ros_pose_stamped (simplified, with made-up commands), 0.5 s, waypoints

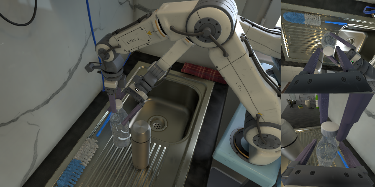R 739 288 206, 17 88 -44, 98 -19 1, 80. L 739 284 278, 0 0 -100, 42 -91 0, 55. Camera 362 652 864, 41 -56 -72, -81 -59 0
right_pose: {position: {x: 0.7393, y: 0.2881, z: 0.2056}, orientation: {x: -0.651, y: -0.542, z: -0.411, w: 0.336}}
right_gripper: {position: 0.0800}
left_pose: {position: {x: 0.7392, y: 0.2843, z: 0.2777}, orientation: {x: 0.976, y: 0.217, z: 0.001, w: 0.001}}
left_gripper: {position: 0.0551}

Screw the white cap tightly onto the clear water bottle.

right_pose: {position: {x: 0.7305, y: 0.2324, z: 0.2256}, orientation: {x: -0.649, y: -0.543, z: -0.410, w: 0.339}}
left_pose: {position: {x: 0.7292, y: 0.2896, z: 0.3277}, orientation: {x: 0.968, y: 0.250, z: 0.001, w: 0.001}}
